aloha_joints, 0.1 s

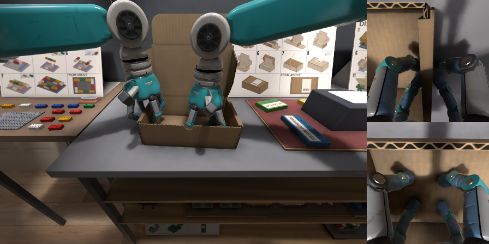R joints 79 25 -85 82 82 -75 31, 457 -54 13, 0 -1 -100, 74 67 -1, 47, tips 0 -33 121, 27 0 120, 0 27 120, -27 0 121. L joints 63 29 -61 87 67 -89 16, 474 92 30, 2 -6 -100, -66 75 -6, 21, tips 0 19 119, 15 0 119, 0 -15 119, -20 0 120. Torso joints 432. Base. Head 0 36. Camera 162 0 241, 81 0 -58, 0 -100 0
[1.096, 0.504, -1.063, 1.517, 1.172, -1.560, 0.279, 0.17, 0.000, 0.019, 0.119, 0.015, 0.000, 0.119, 0.000, -0.015, 0.119, -0.020, 0.000, 0.120, 1.381, 0.439, -1.491, 1.432, 1.438, -1.315, 0.548, 0.37, 0.000, -0.033, 0.121, 0.027, 0.000, 0.120, 0.000, 0.027, 0.120, -0.027, 0.000, 0.121, 0.432, 0.000, 0.000, 0.000, 0.001, 0.620]

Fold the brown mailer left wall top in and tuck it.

[1.103, 0.524, -1.081, 1.584, 1.092, -1.545, 0.330, 0.61, 0.000, 0.048, 0.122, 0.048, 0.000, 0.123, 0.000, -0.048, 0.123, -0.045, 0.000, 0.123, 1.356, 0.431, -1.507, 1.419, 1.414, -1.282, 0.547, 0.42, 0.000, -0.033, 0.122, 0.033, 0.000, 0.123, 0.000, 0.033, 0.123, -0.033, 0.000, 0.123, 0.431, 0.000, 0.000, 0.000, 0.002, 0.619]
